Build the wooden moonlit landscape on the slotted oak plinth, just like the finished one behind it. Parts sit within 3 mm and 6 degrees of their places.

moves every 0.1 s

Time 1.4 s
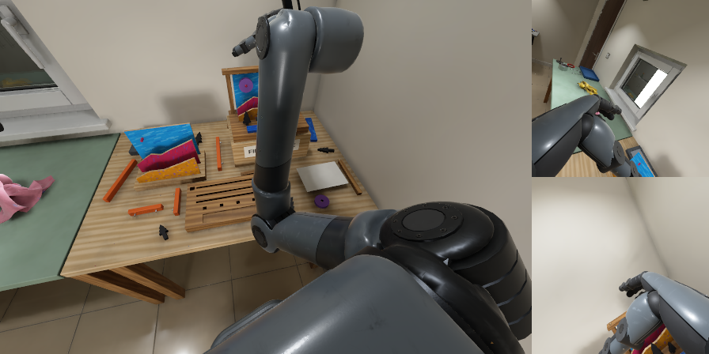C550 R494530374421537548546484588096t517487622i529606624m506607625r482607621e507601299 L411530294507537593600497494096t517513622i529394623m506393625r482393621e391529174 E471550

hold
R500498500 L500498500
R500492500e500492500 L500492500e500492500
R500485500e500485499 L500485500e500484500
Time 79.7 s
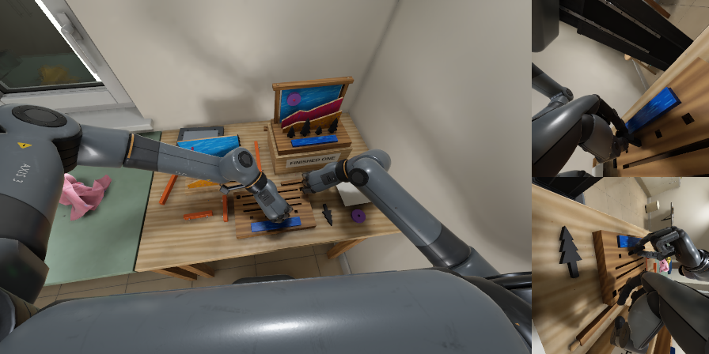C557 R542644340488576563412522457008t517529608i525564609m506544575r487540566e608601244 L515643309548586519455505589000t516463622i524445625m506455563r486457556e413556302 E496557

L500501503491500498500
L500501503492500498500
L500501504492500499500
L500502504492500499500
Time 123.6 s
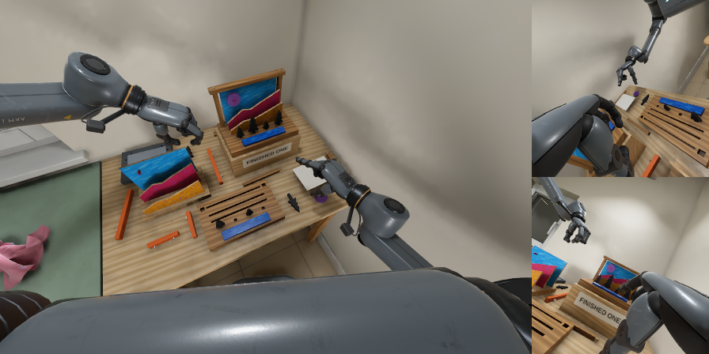C557 R533621329449572547465433565070t517487622i529604624m506543575r487540567e607595215 L448598342512599503401512491017t517479608i525436609m506456575r487460567e383524267 E496557

L476513531494489503500t500489500i500502500
L477519530494490503500t500501499i500502499
L477522528494490502500t500499498i499506497m500500498r500500498
L479526526495491502500t500499500i500499500m500500501r500501500
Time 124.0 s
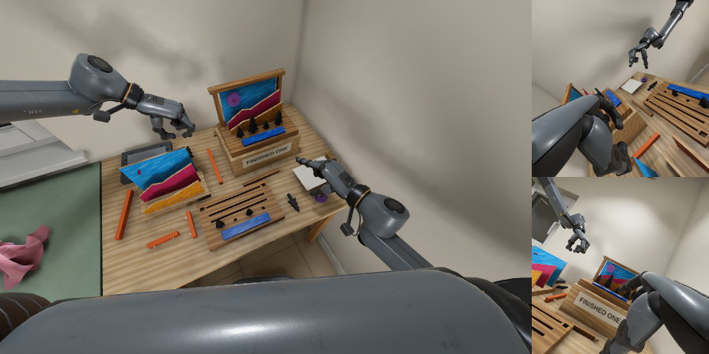C557 R533621329449572547465433565070t517487622i529604624m506543575r487540567e607595215 L438606355509599495404508474010t517475607i525441607m506456574r487460566e387527276 E496557

L480528524495492502500i500498501m500500501r500500501
L482531523495492502500t500497501m500500501r500500501
L484533521496492502500t500498499i500502499m500500499
L486535518496493502500t501494497i500507497m500500497r500500497
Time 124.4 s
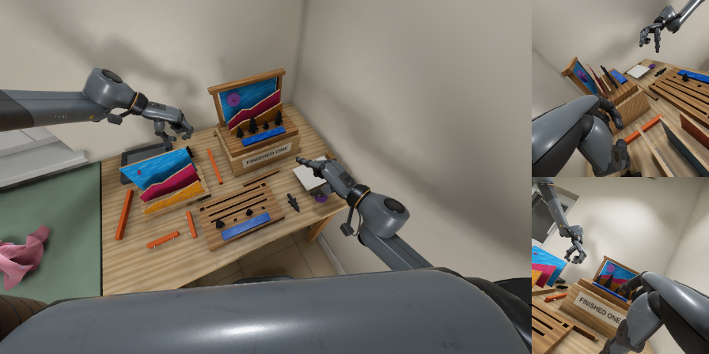C557 R533621329449572547465433565070t517487622i529604624m506543575r487540567e607595215 L431618364508599489407503464008t517471608i525438609m506456575r487460567e392535285 E496557

L487536517497493502500t500499500i500499500m500500501r500499500
L488538515497494502500m500500501r500500501
L490539512497495502500
L492540509498495502500
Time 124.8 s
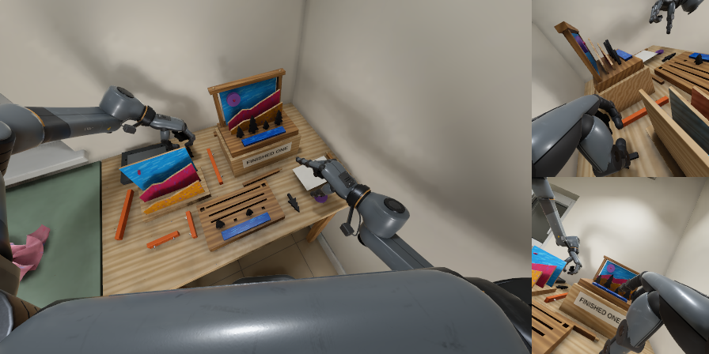C557 R533621329449572547465433565070t517487622i529604624m506543575r487540567e607595215 L425637370507598483411499455007t518470607i525437608m506456575r487460567e398548293 E496557

L494540507498496502500
L496536505499497501500
L498530503499498501500
L499521502500498501500
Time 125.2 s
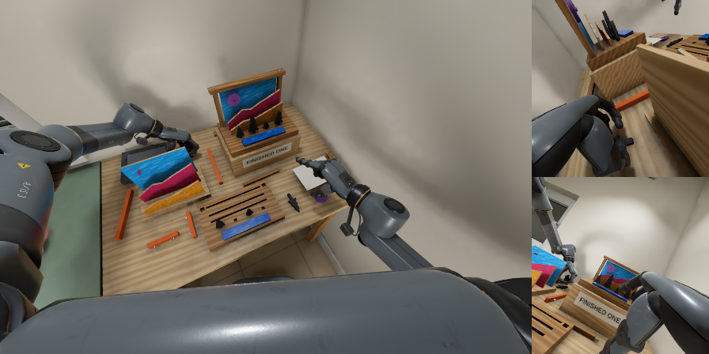C557 R533621329449572547465433565070t517487622i529604624m506543575r487540567e607595215 L424651372507598481413496451007t518470608i525437609m506456575r487460567e405562296 E496557

L500514500
L500506500
L500501500500500500500
hold
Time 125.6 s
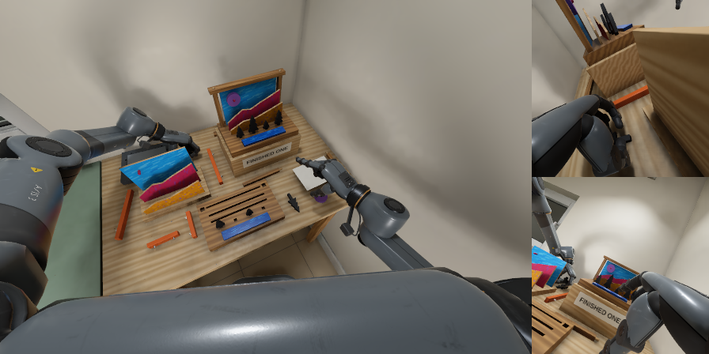C557 R533621329449572547465433565070t517487622i529604624m506543575r487540567e607595215 L424654372507598481413496451007t518470608i525437609m506456575r487460567e407566296 E496557

L500500500
hold
L500501500
L500504500
L500505500499501500500
L500505500
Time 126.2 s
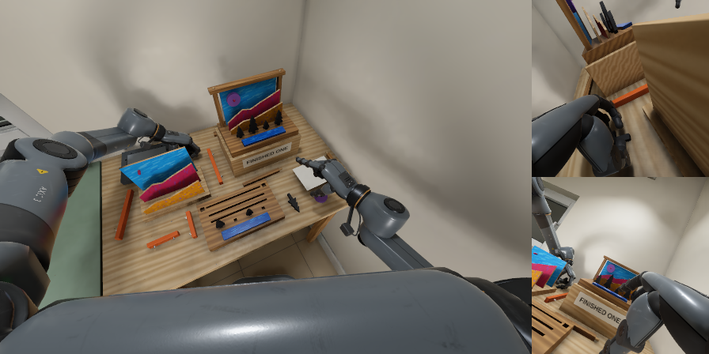C557 R533621329449572547465433565070t517487622i529604624m506543575r487540567e607595215 L424655373507598480413496451007t518470608i525437609m506456575r487460567e409568297 E496557

L500505500
L500505500
L500505500
L500505500
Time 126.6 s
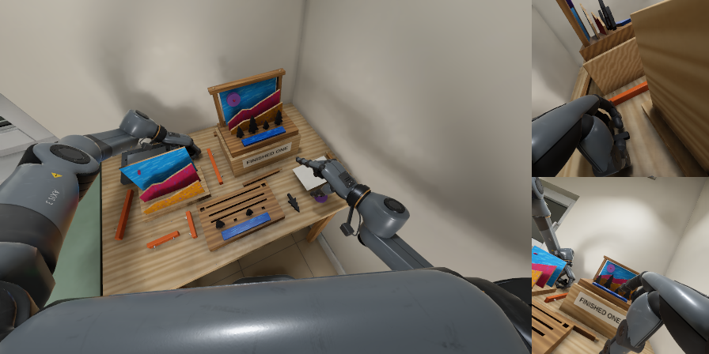C557 R533621329449572547465433565070t517487622i529604624m506543575r487540567e607595215 L424657373506598480413496451007t518470608i525437609m506456575r487460567e411571297 E496557

L501504500
L500504500
L500504500
L500505500
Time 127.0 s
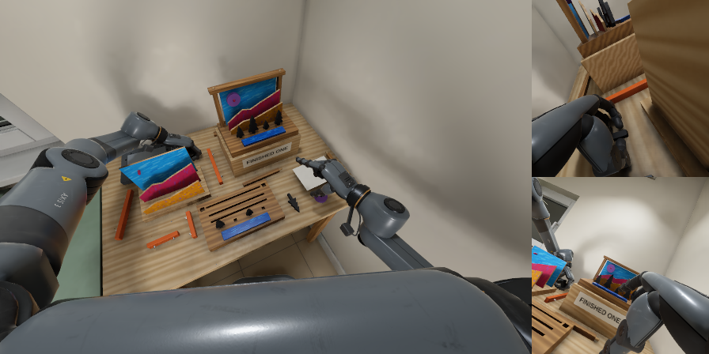C557 R533621329449572547465433565070t517487622i529604624m506543575r487540567e607595215 L424659373506598480413496451007t518470607i525437609m506456575r487460567e413574297 E496557

L500505499
L500500500i500500501
hold
L500500500
